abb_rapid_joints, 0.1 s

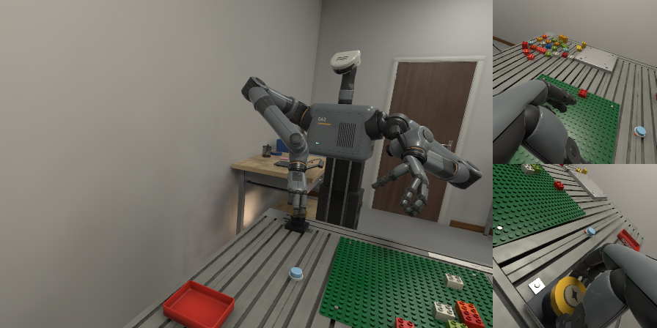R joints 105 44 -111 107 -121 39 -100, 493 19 67, -1 0 -100, 90 44 -1, 49, tips 17 14 124, 27 80 125, 6 78 124, -14 43 56. L joints -10 58 2 142 30 -74 107, 511 291 202, 44 -51 -73, -65 -75 13, 96, tips 17 13 122, 29 -106 123, 6 -107 125, -18 -107 121. Torso joints 775. Base. Camera 1311 361 426, -79 -56 -23, -59 81 6
T_ROB_R: MoveAbsJ [105.0,44.0,-111.0,107.3,-120.8,39.0,-100.2], vmax, fine, tool0;
T_ROB_R: g_MoveTo 48.6;
T_ROB_R: Set_thumb [17.0,14.2,123.8];
T_ROB_R: Set_index [26.6,80.3,124.7];
T_ROB_R: Set_middle [5.6,78.3,124.2];
T_ROB_R: Set_ring [-13.5,42.7,56.3];
T_ROB_L: MoveAbsJ [-9.7,58.0,2.2,142.2,30.4,-73.5,106.8], vmax, fine, tool0;
T_ROB_L: g_MoveTo 96.0;
T_ROB_L: Set_thumb [16.9,12.7,122.0];
T_ROB_L: Set_index [29.1,-106.0,123.5];
T_ROB_L: Set_middle [5.6,-106.9,124.6];
T_ROB_L: Set_ring [-18.0,-107.0,121.0];
Set_torso [775.4];
Set_base [0.0,0.0,0.0];

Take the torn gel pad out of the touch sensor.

T_ROB_R: MoveAbsJ [105.5,44.9,-111.0,107.8,-119.9,38.5,-101.0], vmax, fine, tool0;
T_ROB_R: g_MoveTo 33.4;
T_ROB_R: Set_thumb [19.1,38.2,119.7];
T_ROB_R: Set_index [25.5,67.6,123.4];
T_ROB_R: Set_middle [5.6,68.4,121.8];
T_ROB_R: Set_ring [-13.4,42.5,56.4];
T_ROB_L: MoveAbsJ [-9.6,58.0,2.1,142.3,30.4,-73.6,106.9], vmax, fine, tool0;
T_ROB_L: Set_index [29.1,-105.9,123.5];
